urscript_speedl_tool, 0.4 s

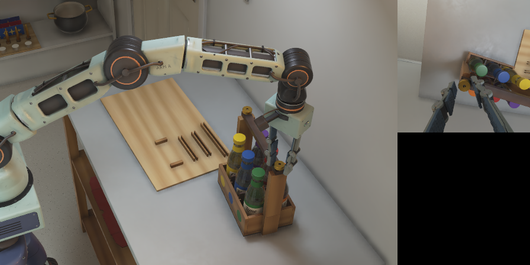R 224 1036 1021, 0 100 1, -78 0 63, 36. Base. Camera 1309, 2 68 73, 100 -3 0

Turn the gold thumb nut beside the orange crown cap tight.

speedl(in_tool([0.000, 0.002, 0.000, 0.00, -0.02, -1.96]), a=5)
rq_move(189)
set_base([0.000, 0.000, 0.000])
